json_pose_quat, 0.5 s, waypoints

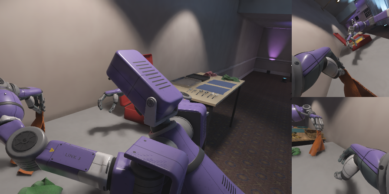R 545 -284 170, 1 52 -85, 88 39 25, 37, tips 15 21 124, 21 72 125, 4 73 126, -12 72 122. L 650 38 246, 2 -41 -91, -5 91 -41, 0, tips 15 -37 124, 22 -51 126, 5 -49 125, -13 -47 122. Base. Camera -57 602 604, 37 -88 -31, -91 -41 9
{"right": {"position": [0.545, -0.284, 0.170], "rotation": [0.137, -0.498, -0.824, -0.234], "gripper": 0.037, "thumb": [0.015, 0.021, 0.124], "index": [0.021, 0.072, 0.125], "middle": [0.004, 0.073, 0.126], "ring": [-0.012, 0.072, 0.122]}, "left": {"position": [0.650, 0.038, 0.246], "rotation": [0.005, -0.027, 0.977, -0.209], "gripper": 0.000, "thumb": [0.015, -0.037, 0.124], "index": [0.022, -0.051, 0.126], "middle": [0.005, -0.049, 0.125], "ring": [-0.013, -0.047, 0.122]}, "base": [0.000, 0.000, 0.000]}

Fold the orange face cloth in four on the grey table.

{"right": {"position": [0.539, -0.283, 0.164], "rotation": [0.199, -0.576, -0.731, -0.309]}, "left": {"position": [0.634, 0.015, 0.300], "rotation": [0.004, -0.020, 0.968, -0.251], "thumb": [0.022, -0.083, 0.096], "index": [0.018, -0.023, 0.109], "middle": [0.005, -0.035, 0.117]}}
